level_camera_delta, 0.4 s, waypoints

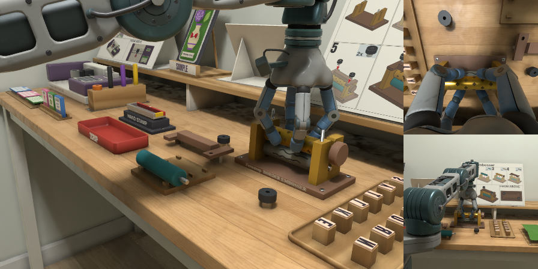R 167 210 618, 0 100 0, 9 0 100, 43, tips 0 -31 157, 31 0 157, 0 31 157, -31 0 157. Base. Camera 280, 0 32 95, 100 -1 0

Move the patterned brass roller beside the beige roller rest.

R500491500500500501485t500514494i479500491m500478490r523500490 B499500500
